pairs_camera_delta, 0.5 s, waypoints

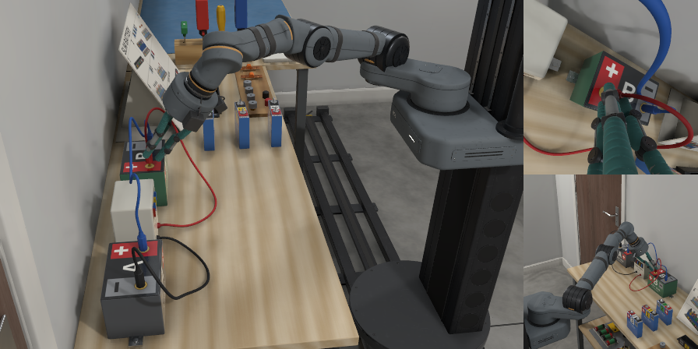R -239 -51 1286, -55 62 56, -81 -57 -17, 19. Base. Camera 777, 1 -85 -53

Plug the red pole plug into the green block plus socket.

position x=+0 y=+13 z=+8 rotation rx=+0.0 ry=+0.1 rz=-0.1 grip=-19 | base forward=+0 left=+0 turn_left=+0.0
